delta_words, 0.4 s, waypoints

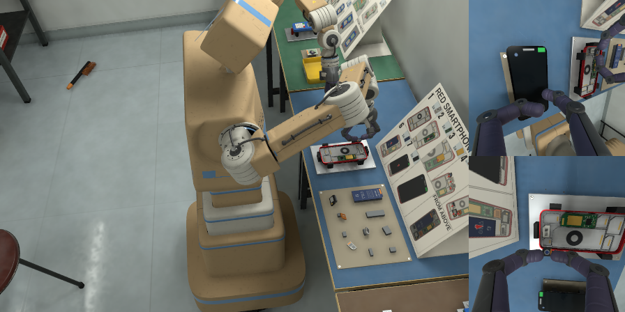R 317 1148 1000, 4 100 0, -100 4 -9, 9, tips 0 -13 130, 0 13 130. L 244 1128 1139, 4 88 -47, 8 -47 -88, 0, tips 0 0 146, 0 -11 109. Base. Camera 1201, -7 77 64, 100 9 0

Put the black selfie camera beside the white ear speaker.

R down 10 tipaway 0 close 9t500505497i500493496 L right 0i500500500 B500500500
